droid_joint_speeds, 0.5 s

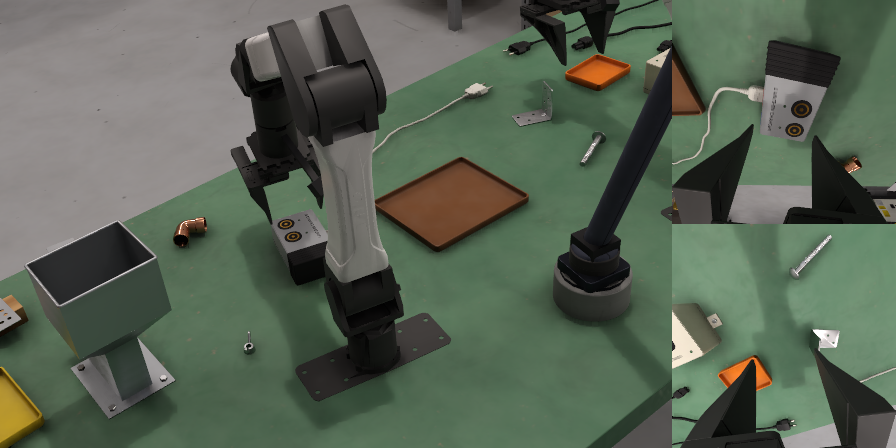R joints 0 30 70 85 89 1, 399 -296 114, -8 3 -100, 1 100 2, 75. L joints 3 0 115 54 88 -3, 327 284 68, 17 -4 -98, 11 99 -2, 75. Camera -705 630 828, 75 -30 -59, -44 -89 -11

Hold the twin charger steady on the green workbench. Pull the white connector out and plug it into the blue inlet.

[0.00, 0.00, 0.00, 0.00, 0.00, 0.00, 0.00, 0.00, -0.02, -0.07, 0.10, -0.01, -0.02, 0.03]
